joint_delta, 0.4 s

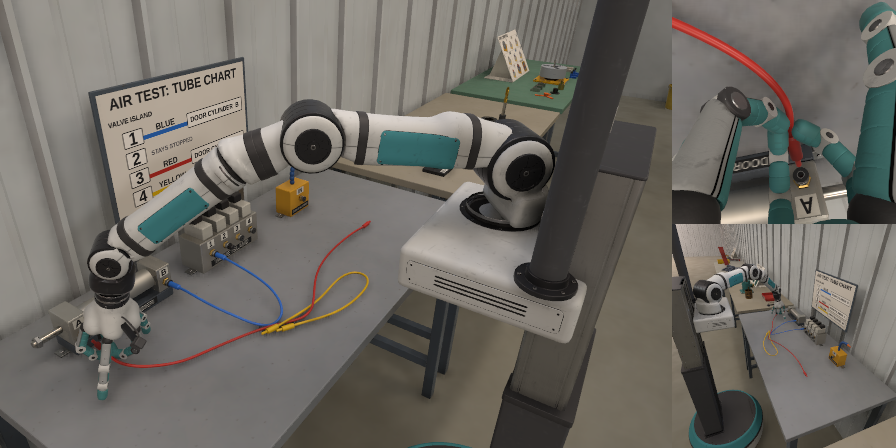R joints -38 76 51 -5 42 18, 657 454 32, 19 7 -98, 90 40 20, 2, tips 0 -6 134, 89 -29 145, 10 10 134, -7 1 135, -88 -28 145. Torso joints 837. Base. Camera -104 882 771, 44 -75 -49, -85 -52 3

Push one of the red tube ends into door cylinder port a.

R504511469502521498498t500510491i500500500m492492492r511494493l501500500
